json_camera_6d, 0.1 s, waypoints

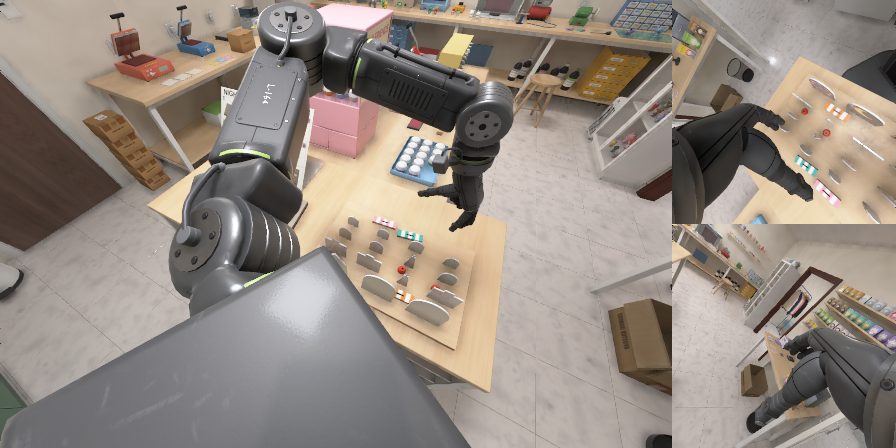R 549 203 50, 32 38 87, 77 -63 -1, 81, tips 13 -10 103, 18 89 104, 3 90 105, -11 90 102, -24 88 86. L 219 -30 478, -31 28 91, -71 -71 -2, 81, tips 13 11 103, 20 -89 104, 5 -90 105, -8 -34 55, -18 -32 50. Base. Head 57 54. Camera 1473, 0 -59 -80
{"right": {"position": [0.549, 0.203, 0.050], "rotation": [-0.543, -0.675, 0.499, 0.775, -0.632, -0.013], "gripper": 0.081, "thumb": [0.013, -0.010, 0.103], "index": [0.018, 0.089, 0.104], "middle": [0.003, 0.090, 0.105], "ring": [-0.011, 0.090, 0.102], "little": [-0.024, 0.088, 0.086]}, "left": {"position": [0.219, -0.030, 0.478], "rotation": [-0.637, 0.649, -0.416, -0.708, -0.706, -0.018], "gripper": 0.081, "thumb": [0.013, 0.011, 0.103], "index": [0.020, -0.089, 0.104], "middle": [0.005, -0.090, 0.105], "ring": [-0.008, -0.034, 0.055], "little": [-0.018, -0.032, 0.050]}, "base": [0.000, 0.000, 0.000], "head": [0.994, 0.935]}

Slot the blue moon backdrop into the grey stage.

{"right": {"position": [0.549, 0.202, 0.050], "rotation": [-0.548, -0.674, 0.496, 0.776, -0.630, 0.002], "gripper": 0.081, "thumb": [0.013, -0.010, 0.103], "index": [0.018, 0.089, 0.104], "middle": [0.003, 0.090, 0.105], "ring": [-0.011, 0.090, 0.102], "little": [-0.024, 0.088, 0.086]}, "left": {"position": [0.181, 0.018, 0.502], "rotation": [-0.945, 0.220, -0.242, -0.279, -0.929, 0.242], "gripper": 0.081, "thumb": [0.013, 0.010, 0.103], "index": [0.020, -0.089, 0.104], "middle": [0.006, -0.090, 0.105], "ring": [-0.008, -0.034, 0.055], "little": [-0.018, -0.032, 0.050]}, "base": [0.000, 0.000, -0.001], "head": [0.991, 0.935]}
